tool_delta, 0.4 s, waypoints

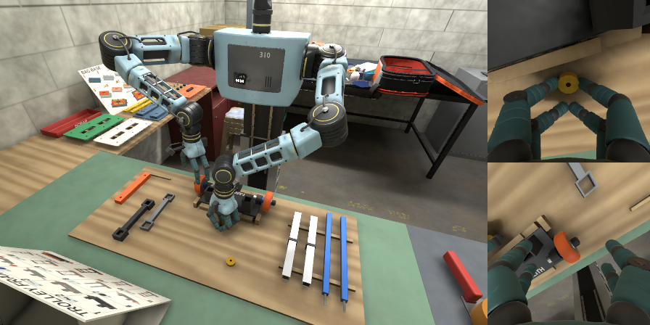R -164 527 677, -1 100 0, -59 -1 81, 97, tips 19 -56 131, 19 57 131, -19 56 131, -19 -56 131. L -55 626 513, -5 100 -7, 81 0 -59, 22, tips 19 18 131, 19 -20 131, -19 -7 127, -19 8 127. Base. Camera 652, 1 58 81, 100 -3 0

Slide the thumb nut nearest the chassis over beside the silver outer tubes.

R500500500i500500500m500501500r500499500 L498511493500500500485t500494498i500509497m500497502r500503502 B500500500
